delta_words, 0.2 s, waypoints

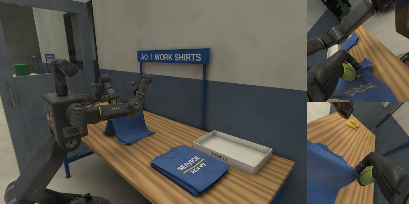R -135 381 1416, 0 100 0, -61 0 79, 3, tips 15 28 124, 21 47 124, 4 47 125, -12 47 122, -28 49 109. L -302 380 1254, -1 100 -1, -65 0 76, 3, tips 14 -33 125, 21 -51 126, 6 -51 125, -13 -48 122, -27 -49 109. Base. Camera 619, -1 26 96, 100 3 0

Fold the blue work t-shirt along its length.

R up 2 close 3t505537484i498481490m501490494r500500500l500500500 L up 1 close 3t506459479i498523489m500509495r500502499l500500500 B500500500
